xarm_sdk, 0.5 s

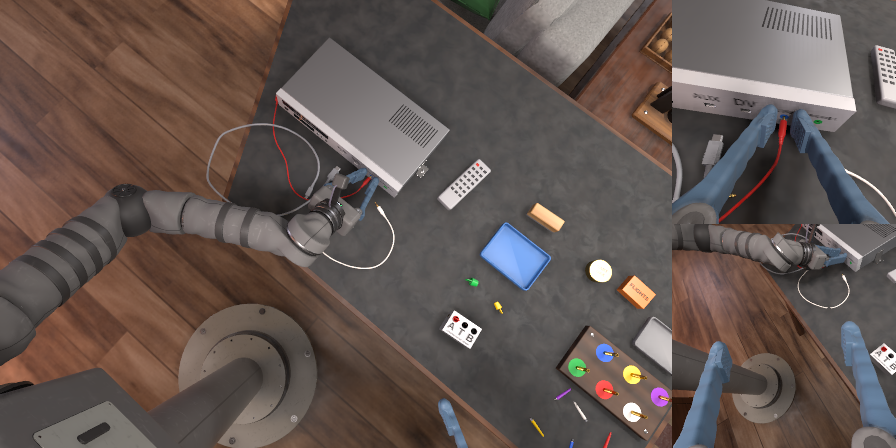R 353 -258 333, 22 72 -66, 92 -38 -11, 124. L 681 53 42, 83 2 -56, 2 -100 0, 17. Camera 427 -64 947, 14 11 -98, 65 -76 1
right.set_servo_cartesian([353.2, -258.4, 333.3, -170.8, -48.2, 60.7])
right.set_gripper_position(850)
left.set_servo_cartesian([681.2, 52.7, 42.3, -179.9, -55.9, 1.0])
left.set_gripper_position(117)

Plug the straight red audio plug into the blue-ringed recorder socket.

right.set_servo_cartesian([353.3, -258.4, 333.4, -170.9, -48.2, 60.7])
left.set_servo_cartesian([672.9, 53.2, 37.7, -180.0, -57.1, 0.3])
